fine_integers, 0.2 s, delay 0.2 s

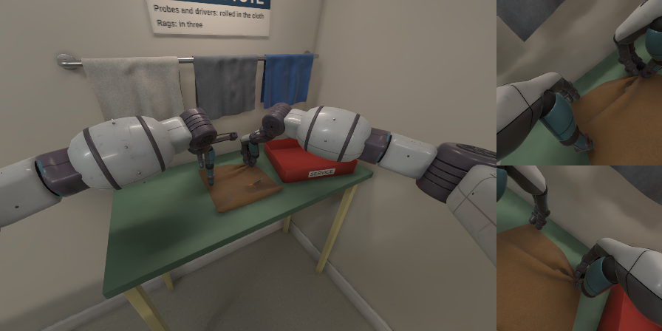R 903 -232 20, 2 1 -100, 95 30 2, 0, tips 22 50 152, 30 69 154, 6 68 153. L 867 -48 34, 2 0 -100, -100 -6 -2, 98, tips 21 2 153, 30 -117 154, 6 -117 154. Base. Head -17 33. Camera 266 -26 437, 80 -25 -54, -29 -96 0
90255,-23162,1963,18564,25202,314,0,2242,5041,15159,3032,6915,15356,554,6829,15278,86669,-4761,3368,-22826,21458,-228,9812,2125,155,15310,3000,-11671,15439,581,-11722,15429,0,0,0,-2970,5757

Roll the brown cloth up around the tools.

90287,-23154,1751,18562,25210,285,8,2327,5856,14866,2992,6235,15122,576,6738,15249,87016,-4647,2338,-22832,21456,-222,9374,2124,-145,15310,3000,-11421,15439,580,-11522,15429,-4,-17,1,-2971,5753
